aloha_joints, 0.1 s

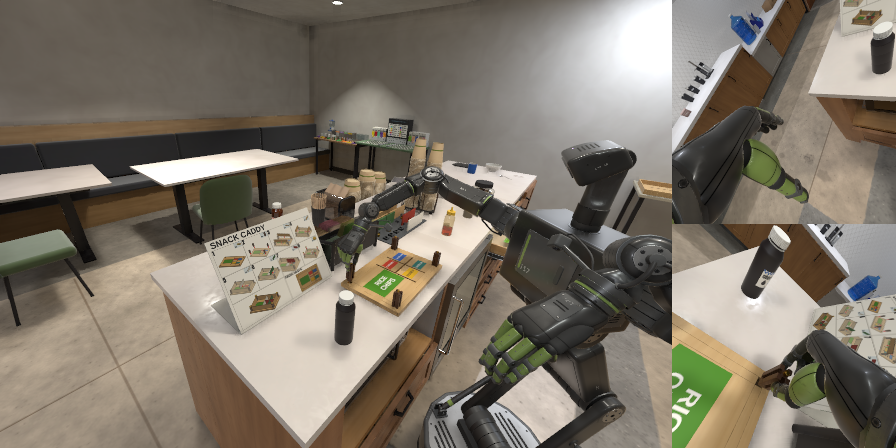R joints -65 127 46 81 133 -35 -39, 573 -310 293, 4 0 -100, 74 68 2, 9, tips 15 29 124, 15 62 126, 7 44 66, -10 41 59, -21 41 53. L joints 113 70 -76 120 86 -93 49, 419 289 503, 0 1 -100, -100 1 0, 96, tips 15 12 123, 21 -106 124, 4 -106 125, -13 -107 122, -28 -104 102. Torso joints 454. Base. Camera 781 562 888, -15 -89 -43, -99 15 4
[1.965, 1.224, -1.328, 2.095, 1.496, -1.619, 0.847, 1.00, 0.015, 0.012, 0.123, 0.021, -0.106, 0.124, 0.004, -0.106, 0.125, -0.013, -0.107, 0.122, -0.028, -0.104, 0.102, -1.141, 2.216, 0.800, 1.420, 2.314, -0.613, -0.684, 0.10, 0.015, 0.029, 0.124, 0.015, 0.062, 0.126, 0.007, 0.044, 0.066, -0.010, 0.041, 0.059, -0.021, 0.041, 0.053, 0.454, 0.000, 0.000, 0.000]

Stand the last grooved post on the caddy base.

[1.965, 1.224, -1.328, 2.095, 1.496, -1.619, 0.846, 1.00, 0.015, 0.012, 0.123, 0.021, -0.106, 0.124, 0.004, -0.106, 0.125, -0.013, -0.107, 0.122, -0.028, -0.104, 0.102, -1.160, 2.213, 0.812, 1.414, 2.322, -0.610, -0.705, 0.00, 0.016, 0.034, 0.123, 0.016, 0.056, 0.124, 0.006, 0.044, 0.066, -0.010, 0.042, 0.059, -0.021, 0.041, 0.053, 0.454, 0.000, 0.000, 0.000]
